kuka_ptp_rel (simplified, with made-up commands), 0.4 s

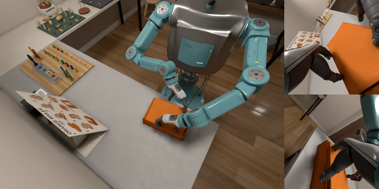R joints 57 24 -63 115 37 -66 6, 476 18 92, 27 4 -96, 40 90 15, 96, tips 12 -9 124, 22 106 124, 4 106 125. L joints 95 13 -100 52 123 -49 -69, 632 19 90, 18 -2 -98, 0 100 -2, 70, tips 14 -5 124, 20 -90 125, 4 -89 125. Torso joints 240. Base. Camera 932 63 853, -47 -28 -83, -45 89 -5

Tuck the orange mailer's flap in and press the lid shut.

R: PTP_REL {A1 0.54, A2 -1.34, A3 -1.30, A4 -0.84, A5 -1.28, A6 -2.50, A7 0.42}
R: SET_thumb({thumb_x 0.5, thumb_y -1.0, thumb_z -0.1})
L: GRIP(69.5)
